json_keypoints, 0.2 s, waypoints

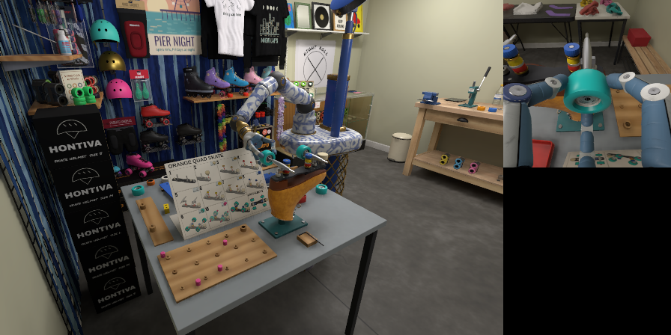R 556 477 1037, -13 93 -33, 88 -5 -48, 54, tips 0 -34 146, 30 17 146, -31 18 146. Base. Camera 1003 1356 1424, -36 -84 -40, -92 40 0
{"arm": {"points": [571.7, 365.0, 1077.3, 523.8, 478.9, 1055.2, 588.3, 475.3, 1019.8], "thumb": [0.0, -33.9, 146.2], "index": [30.4, 17.3, 146.1], "middle": [-30.8, 17.7, 146.0]}, "base": [0.0, 0.0, 0.000]}

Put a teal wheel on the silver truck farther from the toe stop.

{"arm": {"points": [570.9, 367.8, 1074.9, 529.4, 481.3, 1049.4, 581.0, 478.5, 1021.0], "thumb": [0.0, -20.8, 141.6], "index": [15.3, 5.4, 140.1], "middle": [-15.5, 8.2, 141.0]}, "base": [0.1, -0.1, 0.000]}
